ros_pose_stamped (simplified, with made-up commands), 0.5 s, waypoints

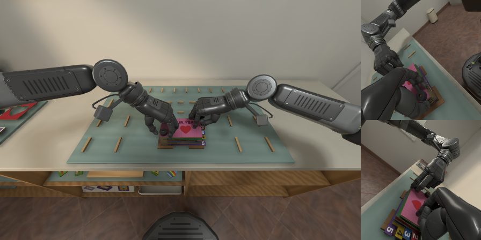R 463 -56 76, 0 35 -94, -1 94 35, 0, tips 21 44 80, 17 50 125, 6 43 74, -10 40 66, -22 39 60. L 430 63 81, -1 1 -100, 8 100 1, 30, tips 16 -25 124, 27 -70 126, 6 -70 125, -10 -41 58, -22 -41 52. Base. Head 0 36. Camera 188 1 421, 66 0 -75, 0 -100 0
right_pose: {position: {x: 0.4630, y: -0.0558, z: 0.0763}, orientation: {x: -0.003, y: 0.984, z: 0.178, w: 0.001}}
right_gripper: {position: 0.0000}
right_thumb: {thumb_x: 0.0208, thumb_y: 0.0439, thumb_z: 0.0803}
right_index: {index_x: 0.0168, index_y: 0.0499, index_z: 0.1251}
right_middle: {middle_x: 0.0061, middle_y: 0.0434, middle_z: 0.0742}
right_ring: {ring_x: -0.0101, ring_y: 0.0405, ring_z: 0.0658}
right_little: {little_x: -0.0221, little_y: 0.0387, little_z: 0.0597}
left_pose: {position: {x: 0.4302, y: 0.0632, z: 0.0812}, orientation: {x: -0.042, y: -0.999, z: -0.007, w: 0.004}}
left_gripper: {position: 0.0303}
left_thumb: {thumb_x: 0.0160, thumb_y: -0.0247, thumb_z: 0.1241}
left_index: {index_x: 0.0272, index_y: -0.0704, index_z: 0.1257}
left_middle: {middle_x: 0.0061, middle_y: -0.0696, middle_z: 0.1253}
left_ring: {ring_x: -0.0100, ring_y: -0.0407, ring_z: 0.0581}
left_little: {little_x: -0.0220, little_y: -0.0411, little_z: 0.0522}
base: {forward: 0.0000, left: 0.0000, turn_left: 0.000}
head: {pan: 0.002, tilt: 0.629}

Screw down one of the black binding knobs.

right_pose: {position: {x: 0.4603, y: -0.0568, z: 0.0728}, orientation: {x: -0.004, y: 0.985, z: 0.175, w: -0.001}}
right_thumb: {thumb_x: 0.0208, thumb_y: 0.0440, thumb_z: 0.0798}
right_index: {index_x: 0.0158, index_y: 0.0540, index_z: 0.1251}
right_middle: {middle_x: 0.0063, middle_y: 0.0435, middle_z: 0.0748}
right_ring: {ring_x: -0.0100, ring_y: 0.0405, ring_z: 0.0658}
right_little: {little_x: -0.0221, little_y: 0.0387, little_z: 0.0596}
left_pose: {position: {x: 0.4342, y: 0.0615, z: 0.0825}, orientation: {x: 0.353, y: -0.936, z: -0.003, w: -0.002}}
left_gripper: {position: 0.0305}
left_thumb: {thumb_x: 0.0160, thumb_y: -0.0249, thumb_z: 0.1241}
left_index: {index_x: 0.0224, index_y: -0.0713, index_z: 0.1251}
left_middle: {middle_x: 0.0060, middle_y: -0.0696, middle_z: 0.1253}
left_ring: {ring_x: -0.0100, ring_y: -0.0408, ring_z: 0.0598}
left_little: {little_x: -0.0212, little_y: -0.0401, little_z: 0.0546}
base: {forward: -0.0003, left: -0.0001, turn_left: -0.001}
